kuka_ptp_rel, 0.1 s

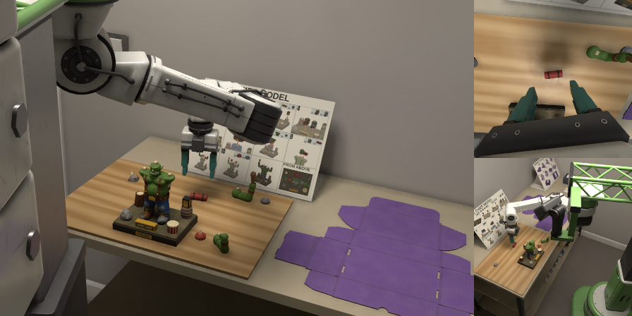R joints 74 68 -98 88 -112 82 22, 757 -196 941, -1 0 -100, -10 -100 0, 65. Torso joints 572. Base. Camera -626 -253 1651, 90 -3 -43, 0 -100 7

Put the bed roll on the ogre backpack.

PTP_REL {A1 -0.25, A2 -1.12, A3 -0.49, A4 -1.73, A5 -0.63, A6 -1.29, A7 -0.01}
